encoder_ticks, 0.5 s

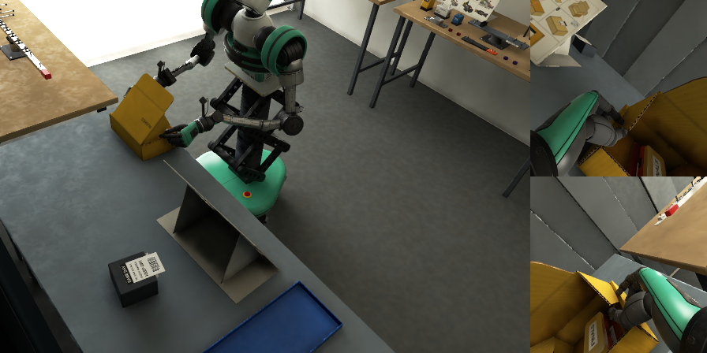R joints 4 22 -20 115 -22 -31 123, 562 -116 884, 69 69 -24, 71 -71 1, 14, tips 15 26 125, 16 67 123, 7 42 72, -10 41 63, -22 40 58. L joints 6 21 -23 114 -28 -34 127, 564 108 882, 71 -66 -25, -69 -73 -3, 0, tips 15 -35 125, 17 -53 126, 6 -45 62, -10 -43 56, -22 -42 51. Torso joints 229. Base. Camera 1294 1305 2059, -54 -47 -70, -74 66 12
2097,2300,1816,3359,1798,1697,3446,14,15,26,125,16,67,123,7,42,72,-10,41,63,-22,40,58,2113,2290,1784,3349,1726,1664,3491,0,15,-35,125,17,-53,126,6,-45,62,-10,-43,56,-22,-42,51,229,0,0,2048

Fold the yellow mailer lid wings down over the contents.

1972,2460,1909,3492,1859,1697,3482,14,14,26,125,15,68,126,7,43,74,-10,40,66,-21,40,59,2115,2296,1777,3341,1739,1661,3487,0,17,-59,115,21,-27,114,6,-45,62,-10,-43,56,-21,-41,51,228,0,0,2048
